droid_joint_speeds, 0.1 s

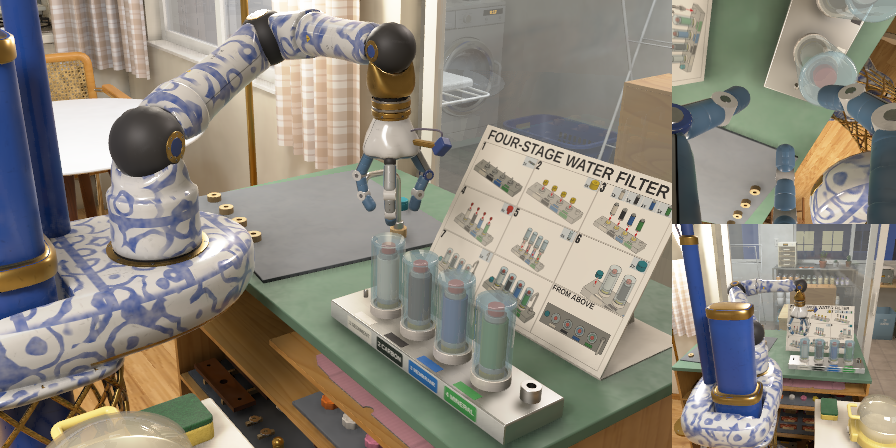R joints -32 72 -103 121 70 92 100, 383 -185 197, 2 -1 -100, -98 18 -2, 62, tips 0 -39 146, 34 19 147, -33 20 146. Torso joints 534. Base. Camera -338 -1121 659, 51 77 -38, 83 -55 -1

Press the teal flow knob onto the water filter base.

[-0.54, -0.06, 0.07, -0.11, 0.06, -0.14, -1.02, 0.56, 0.000, 0.000, 0.000, 0.000, 0.000, 0.000, 0.000, 0.000, 0.000, -0.001, 0.000, 0.000, 0.00]
